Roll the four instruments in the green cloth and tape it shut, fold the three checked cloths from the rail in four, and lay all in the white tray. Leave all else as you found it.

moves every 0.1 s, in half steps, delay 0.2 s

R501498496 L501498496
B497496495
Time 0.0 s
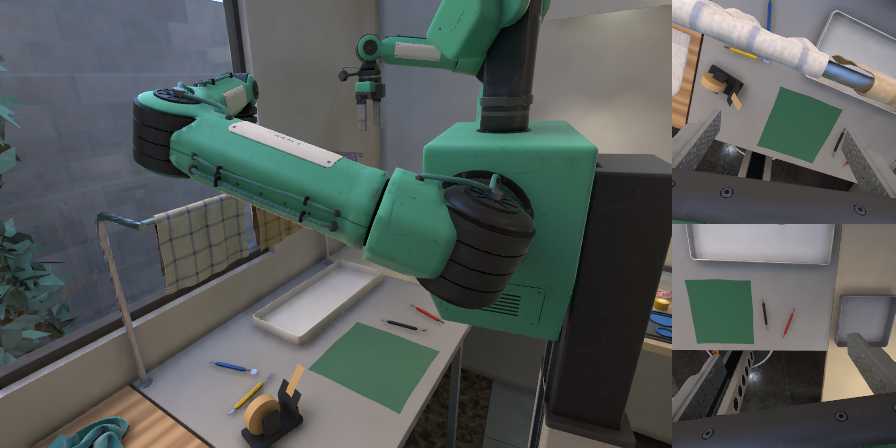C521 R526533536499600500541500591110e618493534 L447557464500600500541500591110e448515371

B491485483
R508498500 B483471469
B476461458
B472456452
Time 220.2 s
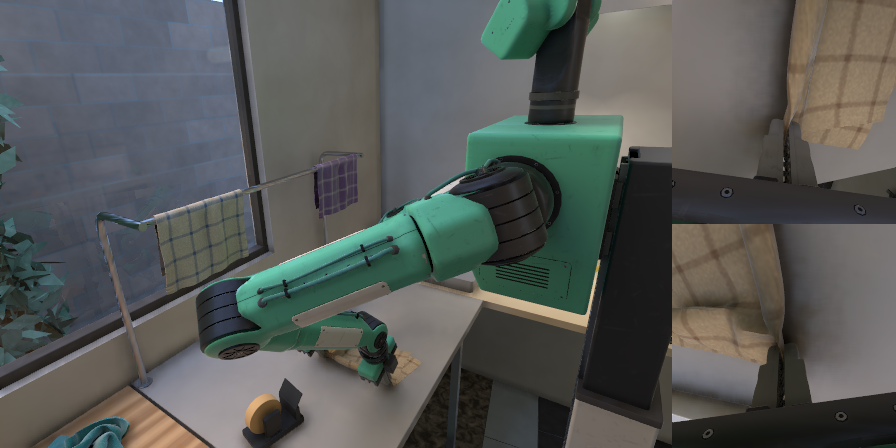C521 R483683466522593531446538425003e546598493 L525682437523592531553461575003e461580361

L502504499
R502494501498500501510 L502496499499500502510
R502488499 L501490498
R501482496499502502507 L501482496499502502507
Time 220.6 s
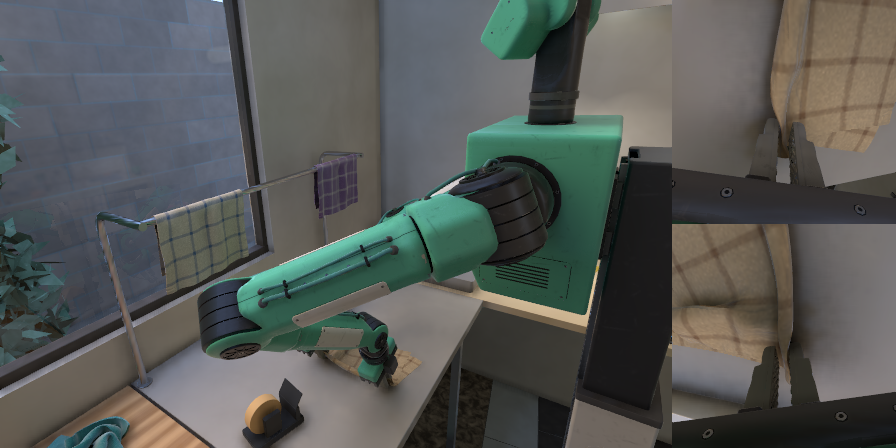C521 R483682466522593531446538424011e546598493 L525683437522593530553463576011e461581362

R496464487497504503500 L495464489497506503500e495480483
R494448487495508504500 L491446484493510504500e491468478
R503442503494514506500 L493444490492514507500e484452503
R518446526492518507500 L499450502492516509500
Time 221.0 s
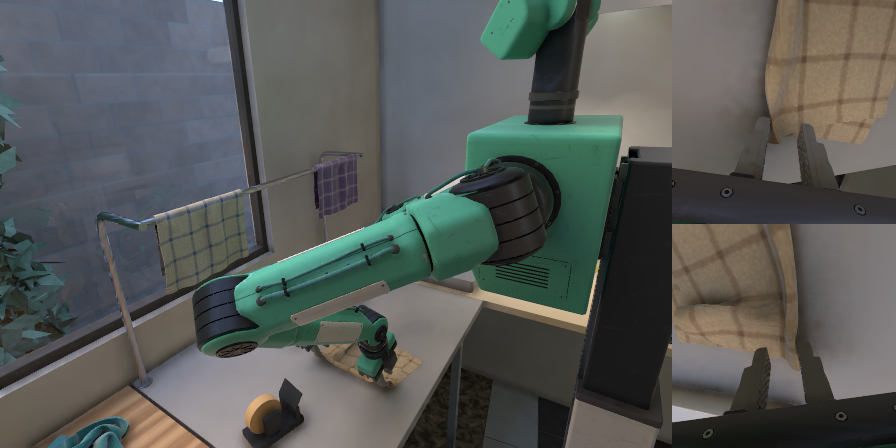C521 R482678465521593529445536425026e546597495 L524679436521594528556465575026e461579360

R530454543490520507500 L504458513490518509500
R533460546490520509500 L505462515490520507500
R531464541492518509500 L504466513492518507500
R527468534494516506503 L505472509494514506503
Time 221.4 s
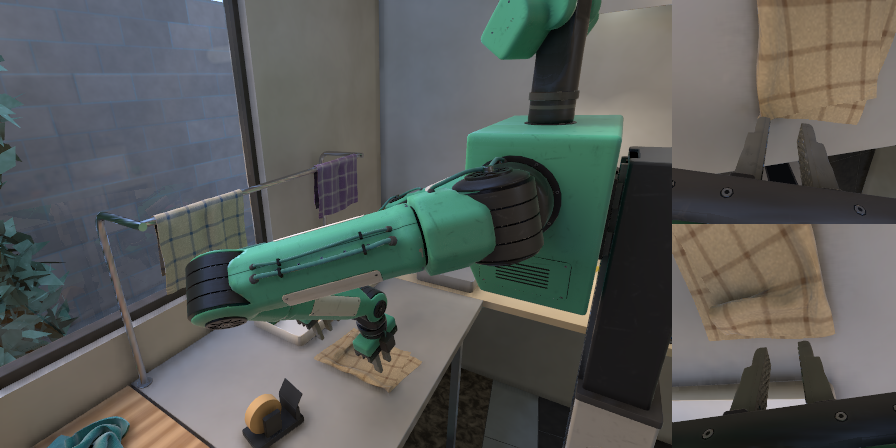C521 R485666470518596520433527431026e550594509 L523667436518597519567474569026e458570365

R520478523495510504500 L504480507495510506500
R512486513496506501500 L504488505497506503500
R506494506 L503494503
hold
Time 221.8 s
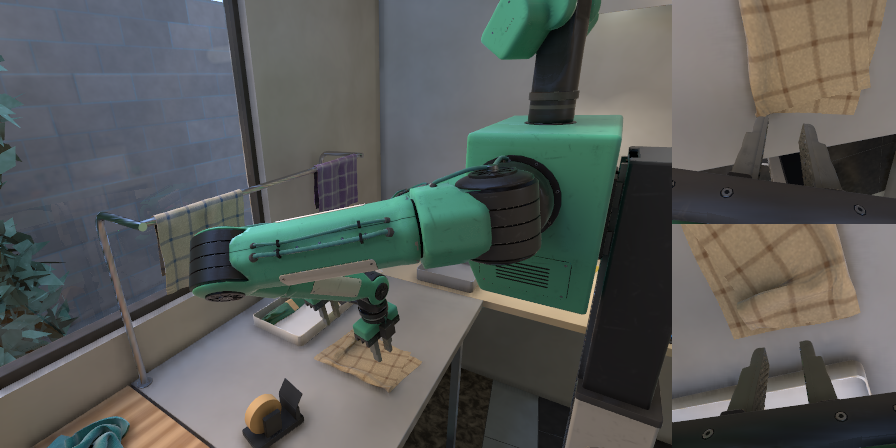C521 R490660477515598514425521437029e557593521 L523662438515598513575480563029e457564372

L502498499
hold
hold
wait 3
L504500501
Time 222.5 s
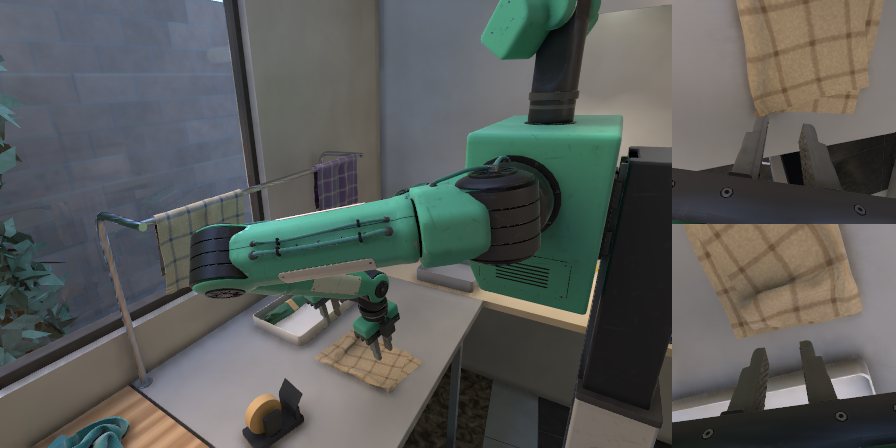C521 R490660477516598513425521437029e558593522 L523662438516598513575480563029e457563374

L505500503
hold
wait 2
R505500503 L507500502499500502500
R511504507499498502500 L513504509499500502497e504504526
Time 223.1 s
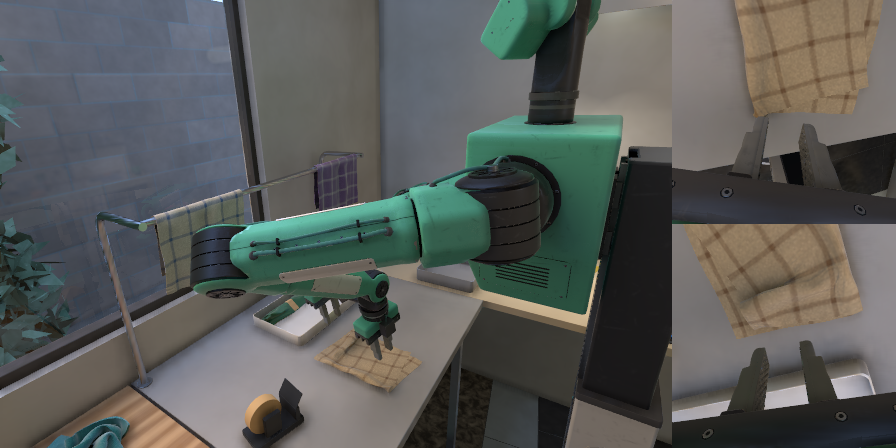C521 R490660477516598513425521437029e558593522 L523662439516598513575480563029e457563374

R519512515495496506500 L524510518497496503500e507512544
R526516523494494508497 L535516525494494506500
R530520529492494509500 L541520531492494509500
R532524528490492509500 L546522534492494509500
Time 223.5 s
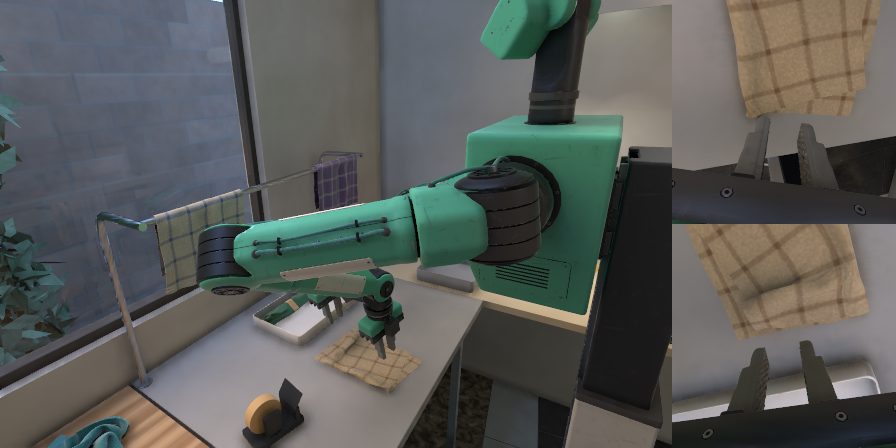C521 R492661478514598512425518436029e560594525 L526663440514598511575482564026e458565379

R534526529490492509500 L547524536491492511500
R534526529490492509500 L548524533491492511500
R534524529492492509500 L546524534492492509500e537532574
R533528527492492509500 L543526533494492508500e540530569
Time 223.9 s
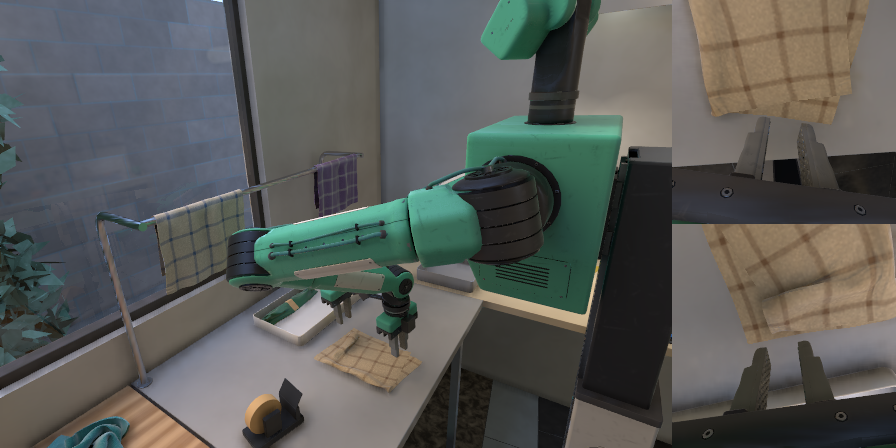C521 R499667486506600506428508431026e571596533 L536669448506600505572493569026e463573395

R528532523494494506500 L537532524495494506500
R520534517495496504500 L526534517497496505500
R512528507 L515528508
R507518502 L507518502500500500500
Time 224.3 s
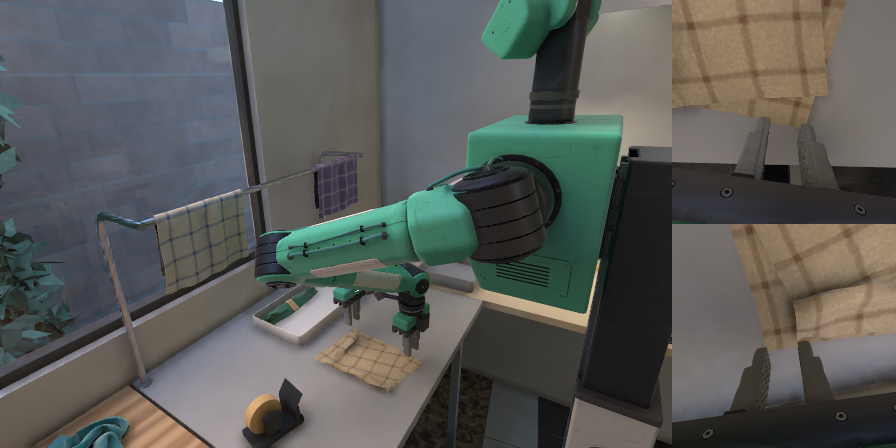C521 R505674491500600500432500427026e581599540 L545676455500600500568500573026e471581409

hold
R501502498
hold
hold
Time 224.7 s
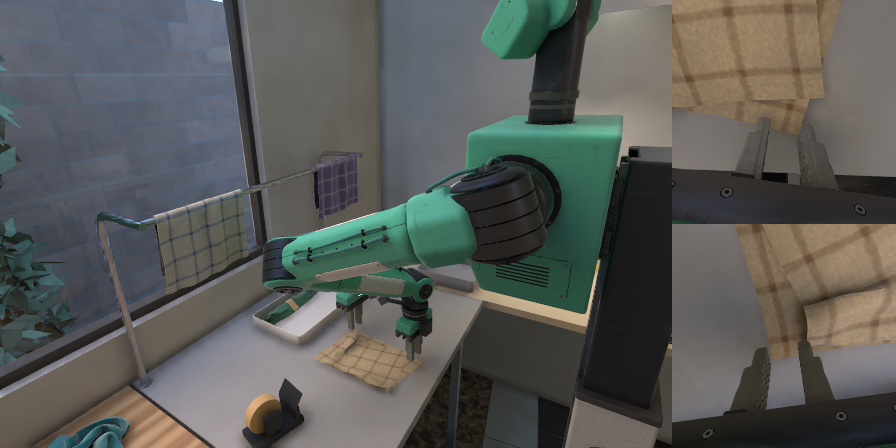C521 R506678492500600500432500426026e583601540 L546679456500600500568500573026e474585412

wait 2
L499500498
R499498496 L499500496
hold
L501498498
hold
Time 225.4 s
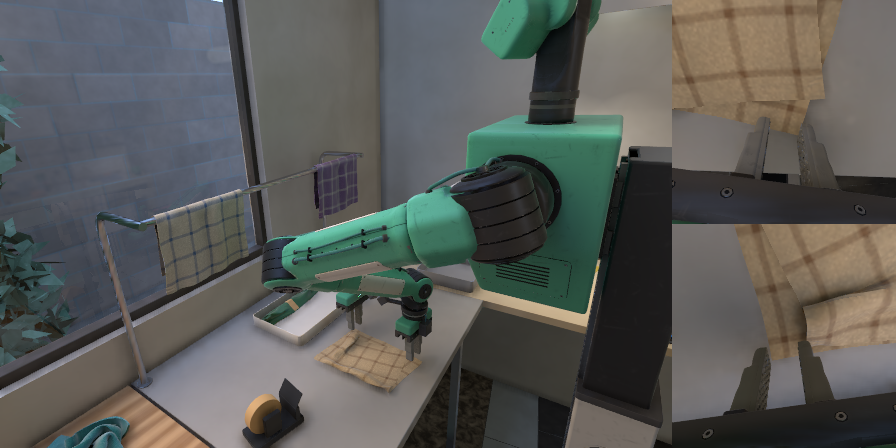C521 R506678492500600500432500426026e583601540 L546679456500600500568500573026e474585411

hold
R502504499 L502502499
R502508499 L502506499
R504514499 L503512497
R504518501 L503516497
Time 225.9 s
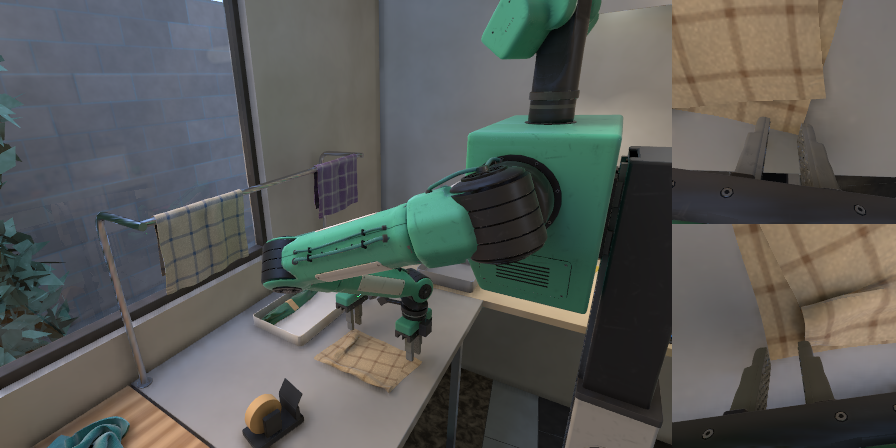C521 R506678492500600500432500426026e583601539 L546679455500600500568500573026e474585411

R504518501502498499500 L504514499
R502512501 L504508499500498500500
L501504498
R500500500
